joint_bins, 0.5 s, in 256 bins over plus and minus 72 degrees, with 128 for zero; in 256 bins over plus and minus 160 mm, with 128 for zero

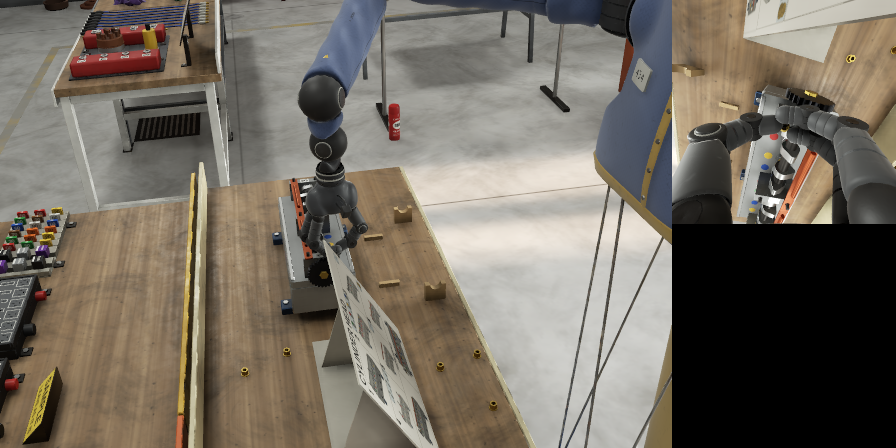R joints 93 45 -111 110 -72 -5 144, 693 -259 172, 0 -1 -100, 98 18 0, 0, tips 0 -13 160, 15 0 155, -15 14 162. Torso joints 882. Base. Camera 873 1090 1081, -12 -84 -52, -98 17 -5

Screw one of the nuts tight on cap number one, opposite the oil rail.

128 128 128 128 127 128 128 1 128 112 138 128 132 130 128 143 136 128 128 128 128
